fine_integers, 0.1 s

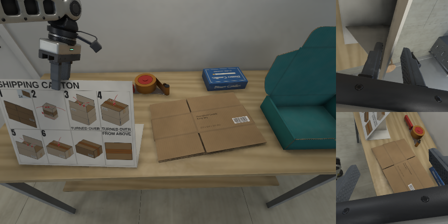R 298 -300 478, 38 74 -55, 90 -16 42, 110. L 498 319 255, -45 28 -85, -88 0 47, 30. Base. Head 0 49. Camera 118 1 563, 66 0 -75, 0 -100 0
29787,-29956,47845,-17655,-18421,-13207,11000,49827,31861,25536,19670,-21163,-7925,2993,0,0,0,6,8490

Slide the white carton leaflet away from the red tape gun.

29791,-29999,47834,-17656,-18419,-13206,11000,49127,32164,24336,19725,-21104,-7896,2993,1,-3,1,2,8484
